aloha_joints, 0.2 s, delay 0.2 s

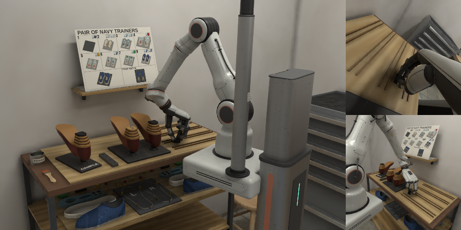R joints 0 22 121 -60 67 116, 487 -130 46, -2 2 -100, -27 -96 -2, 17, tips 21 49 176, 33 85 177, 9 89 178, -15 61 79, -32 59 72. Torso joints 530. Base. Camera -713 1256 717, 63 -72 -29, -75 -66 0
[0.006, 0.381, 2.111, -1.050, 1.178, 2.020, 0.12, 0.021, 0.049, 0.176, 0.033, 0.085, 0.177, 0.009, 0.089, 0.178, -0.015, 0.061, 0.079, -0.032, 0.059, 0.072, 0.530, 0.000, 0.000, 0.000]

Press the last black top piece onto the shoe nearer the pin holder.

[-0.027, 0.268, 2.079, -1.035, 1.332, 1.882, 0.01, 0.022, 0.056, 0.173, 0.033, 0.083, 0.176, 0.008, 0.084, 0.176, -0.015, 0.062, 0.079, -0.031, 0.059, 0.073, 0.530, 0.000, 0.000, 0.000]
